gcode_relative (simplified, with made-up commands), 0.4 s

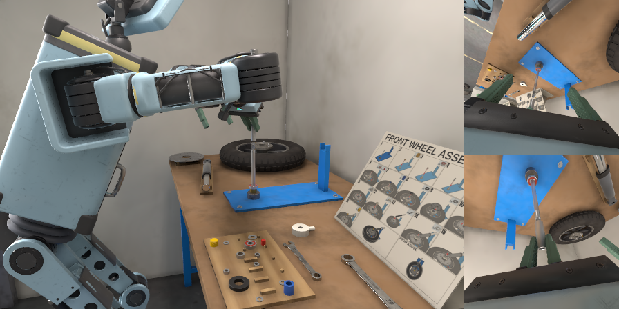R 512 49 262, 47 39 -79, -64 77 0, 17. L 433 214 257, 24 -46 -86, 88 47 0, 110. Base. Camera 134 -996 449, 27 93 -25, 96 -28 -2

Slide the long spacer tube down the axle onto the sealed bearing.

T1 G91 G1 X-0.1 Y-0.1 Z-23.4 A0.0 B0.0 C0.0 S13.3
